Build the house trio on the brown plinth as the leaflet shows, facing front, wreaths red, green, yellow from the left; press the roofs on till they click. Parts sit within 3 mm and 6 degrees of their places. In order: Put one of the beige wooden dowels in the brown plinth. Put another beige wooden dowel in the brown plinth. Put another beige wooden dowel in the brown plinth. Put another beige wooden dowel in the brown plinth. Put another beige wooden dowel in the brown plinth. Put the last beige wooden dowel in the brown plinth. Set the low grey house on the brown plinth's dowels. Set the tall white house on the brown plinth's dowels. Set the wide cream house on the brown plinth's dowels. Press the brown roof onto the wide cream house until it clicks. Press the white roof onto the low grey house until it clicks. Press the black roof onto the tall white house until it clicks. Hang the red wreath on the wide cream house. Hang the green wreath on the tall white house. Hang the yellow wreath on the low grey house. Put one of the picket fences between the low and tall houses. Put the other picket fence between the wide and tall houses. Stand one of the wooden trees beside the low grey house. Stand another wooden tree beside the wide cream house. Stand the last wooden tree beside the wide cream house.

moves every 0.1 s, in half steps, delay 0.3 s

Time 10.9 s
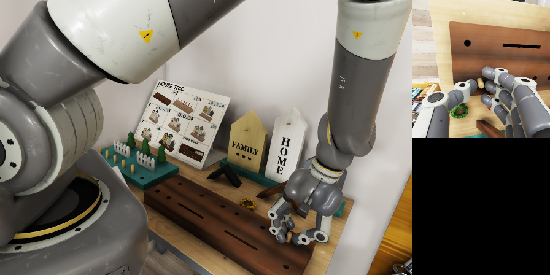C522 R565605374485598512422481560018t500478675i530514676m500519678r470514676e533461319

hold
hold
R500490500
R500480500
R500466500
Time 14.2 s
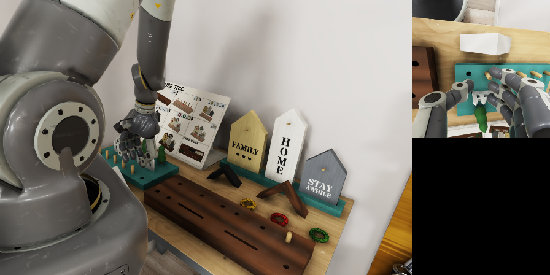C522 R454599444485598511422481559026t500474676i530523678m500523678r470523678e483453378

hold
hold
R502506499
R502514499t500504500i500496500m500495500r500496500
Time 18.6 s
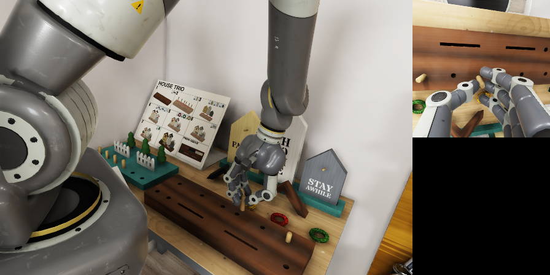C522 R543595390484598510422481560006t500485675i530506676m500515679r470506676e520450331

R520510487
R508506494
hold
hold
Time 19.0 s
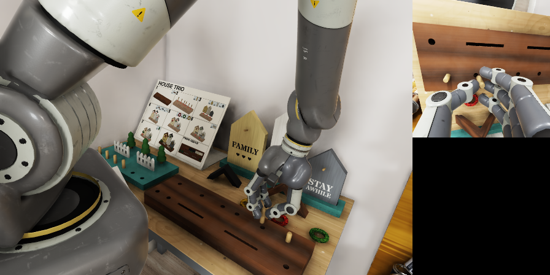C522 R551598384484598512422480559006t500485675i530505676m500514679r470505676e525453327

R500498500
hold
hold
R500502500
R501502502501500502500
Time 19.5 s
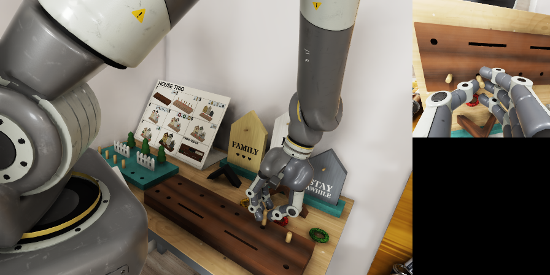C522 R552598383484598511422481559006t500485675i530505676m500514679r470505676e525453327

R501502502501500504500
R500502500
R500502500500500503500
R500502500
R503504500501500502500m500488495
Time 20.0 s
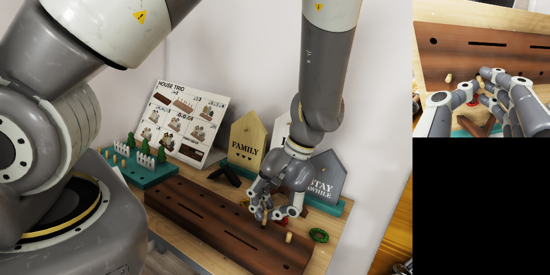C522 R552598384483598512422479559006t500485675i530505676m500514679r470505676e526454326

R503504500502500503500
R500502500501500504500
R500502500
R500504500
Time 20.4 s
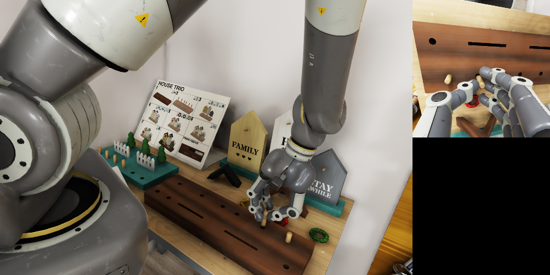C522 R552599384481597512423478559006t500485675i530505676m500514679r470505676e528455326

R500510500
R500512500
R500510500
R500508500
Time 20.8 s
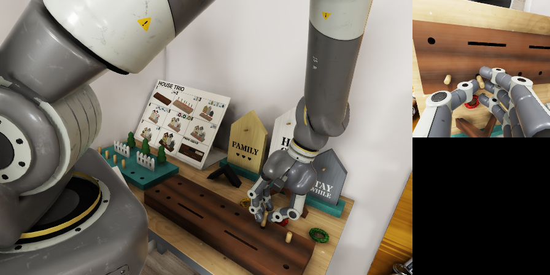C522 R552600384480597512423476559006t500485675i530505676m500514679r470505676e529456326

hold
hold
hold
R500506500
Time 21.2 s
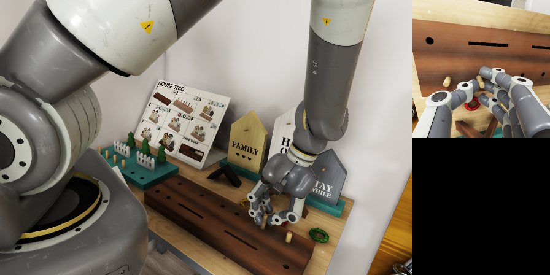C522 R552602384480597512423476559006t500485675i530505676m500514679r470505676e530457326

R500512500
R500514500
R500512500t500505499m500491497
R500508500t500502499m500497499
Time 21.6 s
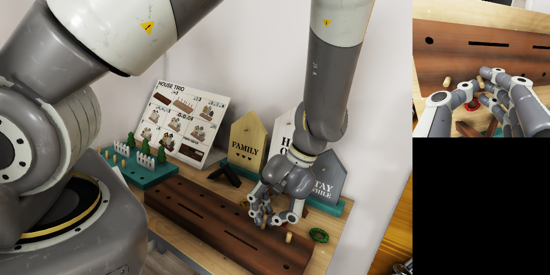C522 R552603384480597512423476559006t500485675i530505676m500514679r470505676e530458326

Rt500499500i500501500m500501500r500501500
Rt500498500i500503500m500502500r500503500
Rt500496500i500504500m500503500r500504500
Rt500495499i500505500m500504499r500505500
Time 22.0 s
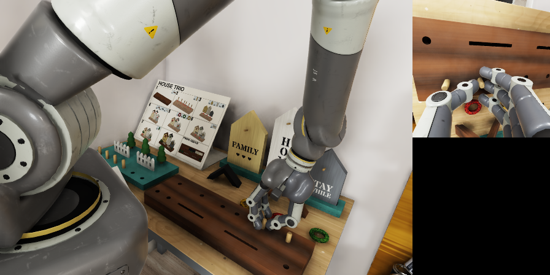C522 R552605384480597512423476559007t500484676i530505676m500515679r470505676e531459327

Rt500494500i500510501m500505499r500510501
Rt500497500i500510501m500503499r500510501
Ri500508502r500508502
hold
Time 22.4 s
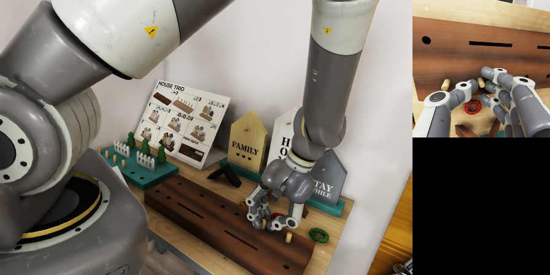C522 R552605384480597512423476559015t500480675i530510676m500518679r470510676e531459327

Ri500502501r500502501
hold
Ri500501500m500499500r500501500
hold
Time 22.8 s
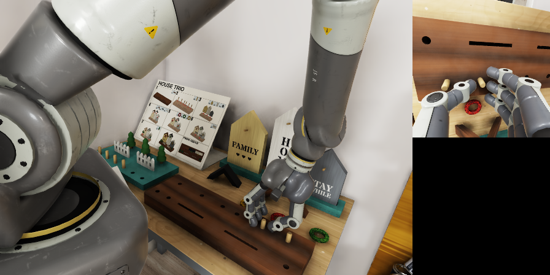C522 R552605384480597512423476559019t500478676i530519678m500520678r470519678e531459327

hold
R500490500t500499501
R500480500
R498466501
R497456502
R484460509t500501499
R466470521
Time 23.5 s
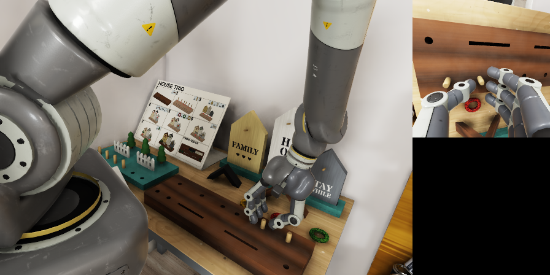C522 R552601384480597512423476559019t500477676i530520678m500520678r470520678e529457326

R445480537
R428486547
R417492556
R409498559
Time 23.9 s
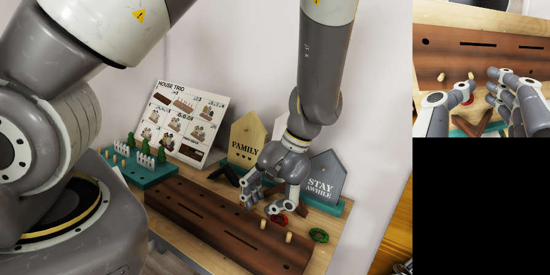C522 R545594388480597512423476559018t500478676i530520678m500520678r470520678e523451327

R409500559
R409502559t500496500i500504500m500504500r500504500
R409504559
R409504559
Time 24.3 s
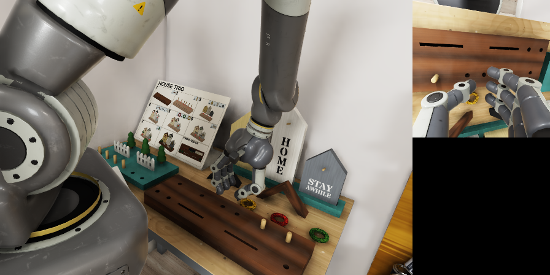C522 R526593401480597512423477559018t500478675i530520678m500520678r470520678e517448336

R410504556
R408504558
R408506558502500499500
R410506556
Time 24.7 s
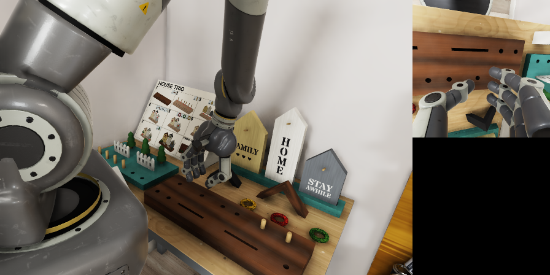C522 R503594415480597512423477559026t500474676i530523678m500523678r470523678e511447347

R410504556
R408504558e450504556
R407506556502500499500e445506557
R407506556
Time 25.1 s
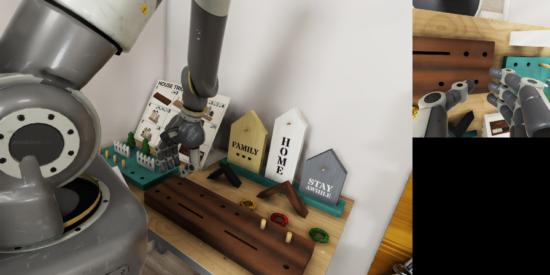C522 R485595427481597512423477559026t500474676i530524678m500523678r470524678e502448359

R407504556500500497500
R410504556
R408506555500500497500
R413510551500500497500
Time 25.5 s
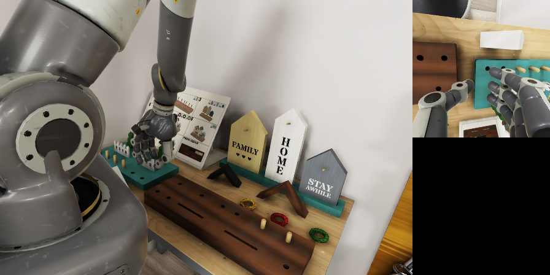C522 R465597439482598512423478559026t500474676i530524678m500523678r470524678e490450372

R427510543500500497500
R443510534
R464510522502500499500
R478510511
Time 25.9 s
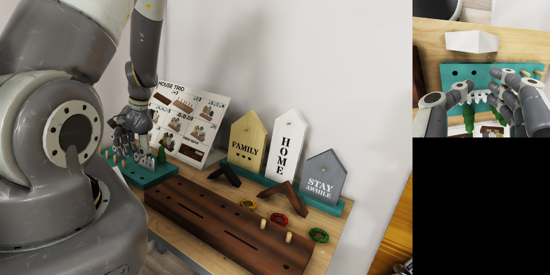C522 R446599450484598511422480560026t500474676i530524678m500524678r470524678e477455382

hold
R500500500500500500500
hold
R500500500
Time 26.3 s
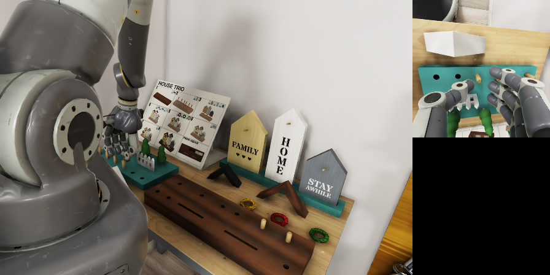C522 R441601453485598512422481560026t500474676i530524678m500524678r470524678e473457385

R500502500
R501508502
R501514502t500503500i500495500m500496500r500495500
R501524502t500504500m500495500
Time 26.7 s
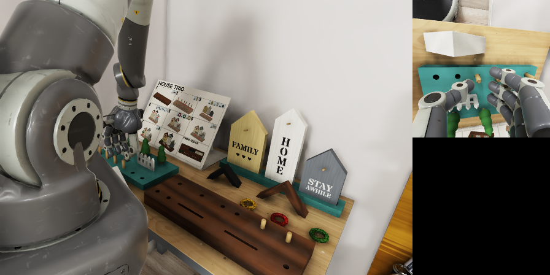C522 R441601453485598511422481560026t500474676i530524678m500524678r470524678e473457385

R501528502t500504500i500495500m500495500r500495500
R501526502t500504500i500495500m500495500r500495500
R500518500t500504500i500495500m500495500r500495500
R500508500t500504500i500495500m500495500r500495500
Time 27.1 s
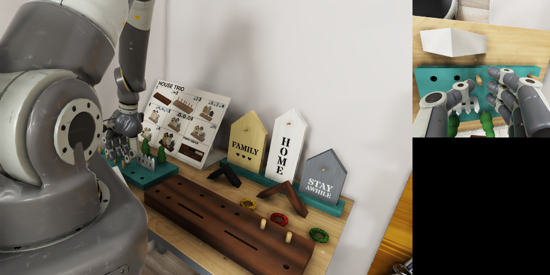C522 R441606454485598511422481560019t500477676i530519678m500519678r470519678e473460388

Rt500504500i500494500m500495500r500494500
Rt500504501i500494500m500495500r500494500
Rt500499501i500494500m500500499r500494500
Rt500501499i500499499m500498499r500499499
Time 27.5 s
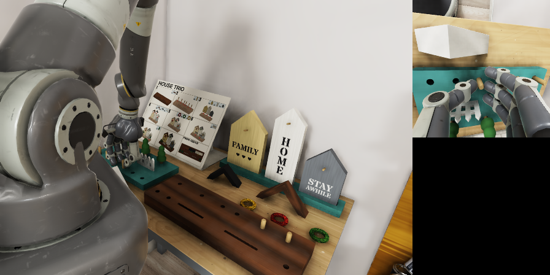C522 R441608454485598511422481560010t500481676i530513678m500515678r470514678e473462389

Rt500504498i500499499m500496499r500499499
Rt500508496i500498498m500494498r500498498
Rt500510497i500497499m500493498r500497499
Rt500509497i500497499r500497499
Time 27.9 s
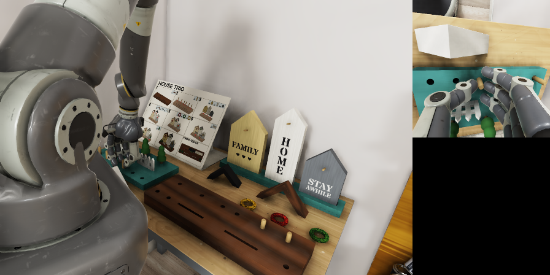C522 R441608454485598511422481560009t500482676i530509678m500514678r470509678e473462389

hold
R502498499m500491497
R502490499i500499500r500499500
R500480500
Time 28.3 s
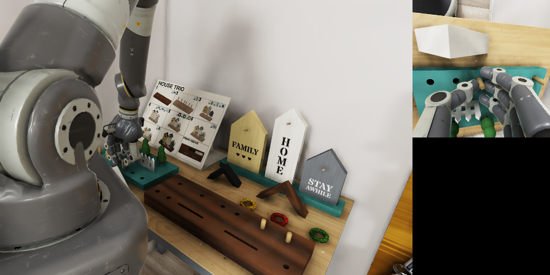C522 R441608454485598511422481560007t500484675i530506676m500515679r470506676e473462389

R502472499
R505466496
R521466484
R539468472497500500500
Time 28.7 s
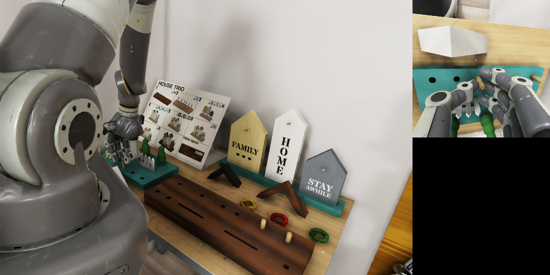C522 R441604454485598512422481560007t500484675i530506676m500515679r470506676e473460387

R560474457
R576478447496498498500
R586482442
R591486441496500498500i500499500m500490497r500499500
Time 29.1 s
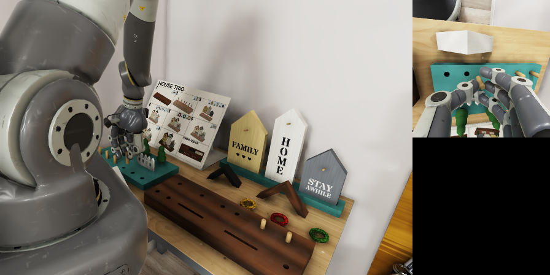C522 R452597446485598510422482560007t500484675i530505676m500515679r470506676e478453380

R594492441494500499500
R595494443
R594496446497500500500
R594496446e534490459
